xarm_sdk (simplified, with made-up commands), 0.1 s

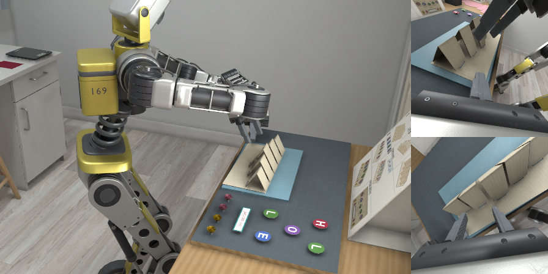R 441 -57 103, 35 -26 -90, -82 -55 -16, 56. L 475 31 47, -32 -82 -47, -93 36 0, 0. Base. Camera -120 -1441 817, 24 86 -44, 97 -26 3
right.set_servo_cartesian([440.5, -57.0, 102.8, -170.1, -24.0, -60.3])
right.set_gripper_position(436)
left.set_servo_cartesian([474.6, 30.7, 46.9, -179.8, -62.2, -111.4])
left.set_gripper_position(0)
base.move(0.0, 0.0, 0.0)

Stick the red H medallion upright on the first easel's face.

right.set_servo_cartesian([424.7, -89.8, 104.0, -168.6, -21.0, -69.3])
left.set_servo_cartesian([474.6, 30.7, 51.0, -180.0, -61.9, -111.1])
base.move(-0.1, 0.1, 0.0)
